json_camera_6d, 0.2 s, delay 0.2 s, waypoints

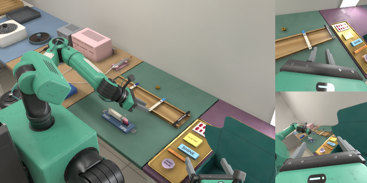R 213 222 968, -15 -50 85, 97 7 21, 110. L 31 69 1401, 76 39 52, 23 60 -77, 30. Base. Camera 1030, -3 -78 -63
{"right": {"position": [0.213, 0.222, 0.968], "rotation": [0.167, -0.861, -0.481, 0.975, 0.071, 0.211], "gripper": 0.110}, "left": {"position": [0.031, 0.069, 1.401], "rotation": [0.610, -0.703, -0.367, 0.226, 0.598, -0.769], "gripper": 0.030}, "base": [0.000, 0.000, 0.000]}

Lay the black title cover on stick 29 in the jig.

{"right": {"position": [0.214, 0.222, 0.967], "rotation": [0.165, -0.860, -0.482, 0.975, 0.069, 0.210], "gripper": 0.110}, "left": {"position": [0.124, 0.091, 1.389], "rotation": [0.494, -0.846, -0.200, 0.576, 0.491, -0.654], "gripper": 0.030}, "base": [0.000, 0.000, 0.000]}
